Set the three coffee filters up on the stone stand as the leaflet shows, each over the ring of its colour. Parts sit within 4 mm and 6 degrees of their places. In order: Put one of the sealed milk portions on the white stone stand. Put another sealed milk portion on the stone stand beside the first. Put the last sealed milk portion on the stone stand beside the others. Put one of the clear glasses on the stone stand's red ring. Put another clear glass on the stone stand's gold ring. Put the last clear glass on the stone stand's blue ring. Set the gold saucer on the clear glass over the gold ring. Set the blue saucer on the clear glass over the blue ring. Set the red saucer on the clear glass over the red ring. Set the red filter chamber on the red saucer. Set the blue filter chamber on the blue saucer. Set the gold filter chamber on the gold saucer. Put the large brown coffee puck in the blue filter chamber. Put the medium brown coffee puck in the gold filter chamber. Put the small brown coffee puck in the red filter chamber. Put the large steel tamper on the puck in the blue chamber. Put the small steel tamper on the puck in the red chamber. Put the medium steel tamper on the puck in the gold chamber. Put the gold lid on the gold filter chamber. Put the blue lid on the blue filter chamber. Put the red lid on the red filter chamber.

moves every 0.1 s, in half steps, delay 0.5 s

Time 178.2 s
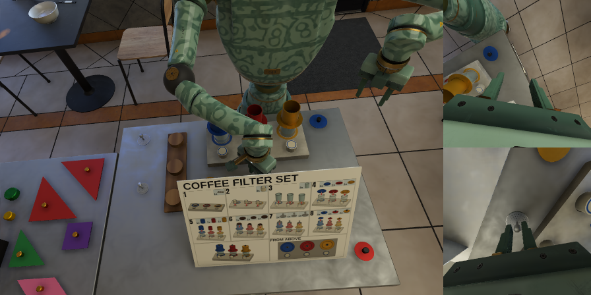C558 R508702347500600500431500572020e455642396 L592661384500600500581500441054e655615417

L500500500
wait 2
R499486502
R498470503
R491446511
R486426522
R476414534
R468412544
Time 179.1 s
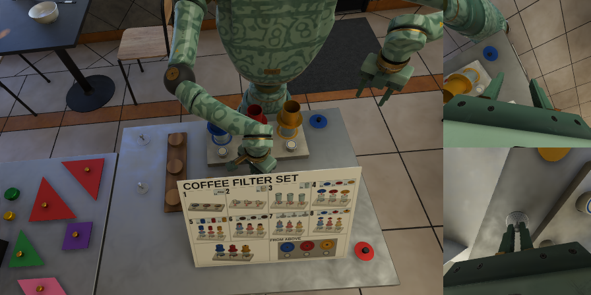C558 R509702347500600500431500572012e455642396 L592661384500600500581500441054e655615417

R465412549
R464412553
R464412553
R463412555
